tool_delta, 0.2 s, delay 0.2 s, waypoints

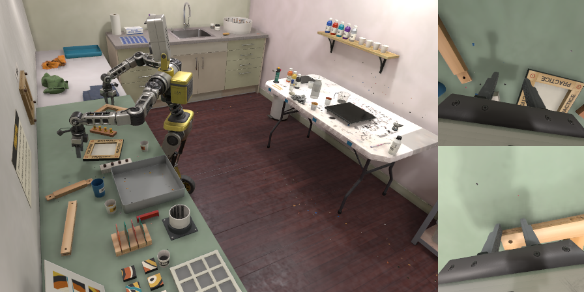R -768 1082 2086, 0 100 0, 95 0 -31, 40. L -694 993 1335, -11 99 -1, -16 -1 99, 52. Base. Camera 1097, 3 56 83, 100 -6 0

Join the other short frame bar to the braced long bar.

R499500500 L490352492508504442500
